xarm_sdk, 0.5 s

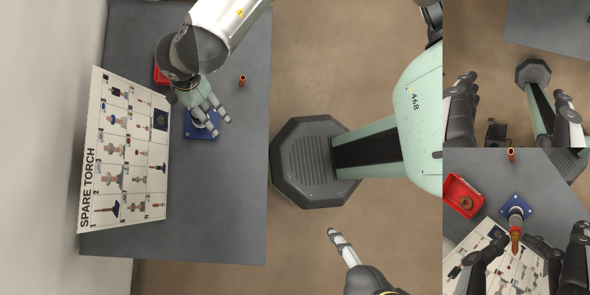R 608 -135 251, -1 -1 -100, -65 76 0, 21, tips 0 -20 145, 23 98 133, 0 18 147, -23 103 129. L 339 277 345, 0 0 -100, 0 -100 0, 126, tips 0 76 145, 23 -74 147, 0 -74 147, -23 -74 147. Base. Camera 556 78 880, -1 -14 -99, -100 9 0
right.set_servo_cartesian([607.8, -135.3, 251.1, -180.0, -0.4, -139.7])
right.set_gripper_position(139)
right.move_thumb(0.0, -20.2, 145.3)
right.move_index(23.0, 97.7, 133.5)
right.move_middle(0.0, 18.1, 146.6)
right.move_ring(-23.0, 102.5, 129.3)
left.set_servo_cartesian([338.8, 276.5, 344.7, 180.0, 0.1, 0.0])
left.set_gripper_position(850)
left.move_thumb(0.0, 75.7, 144.9)
left.move_index(23.0, -74.1, 146.5)
left.move_middle(0.0, -74.1, 146.5)
left.move_ring(-23.0, -74.1, 146.5)
base.move(0.0, 0.0, 0.0)

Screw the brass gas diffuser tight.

right.set_servo_cartesian([607.9, -135.4, 251.4, -180.5, -0.1, -77.3])
right.move_thumb(0.0, -20.1, 145.4)
right.move_index(23.0, 102.2, 129.1)
right.move_middle(0.0, 18.9, 146.4)
right.move_ring(-23.0, 102.7, 129.4)
left.set_servo_cartesian([338.9, 276.8, 344.7, 180.0, 0.1, 0.0])
base.move(0.1, 0.1, 0.0)
